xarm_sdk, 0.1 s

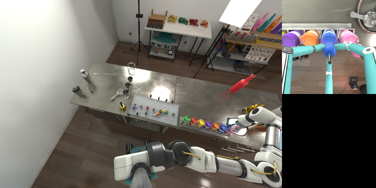R 128 -808 198, 0 -1 -100, -82 -57 0, 23, tips 0 -17 198, 16 11 199, -16 9 198. Base. Camera 34 -22 1148, 49 -8 -87, -17 -98 0
arm.set_servo_cartesian([127.5, -807.8, 198.5, 179.8, -0.4, -55.4])
arm.set_gripper_position(113)
arm.move_thumb(0.0, -16.6, 198.1)
arm.move_index(15.8, 10.8, 198.7)
arm.move_middle(-15.9, 9.4, 198.4)
base.move(0.0, 0.0, 0.0)

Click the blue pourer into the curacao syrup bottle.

arm.set_servo_cartesian([127.7, -809.2, 206.8, 179.9, -0.3, -55.5])
arm.set_gripper_position(41)
arm.move_thumb(0.0, 2.6, 191.9)
arm.move_index(-9.9, -5.8, 188.3)
arm.move_middle(9.3, -6.0, 188.0)
base.move(0.1, -0.4, 0.0)
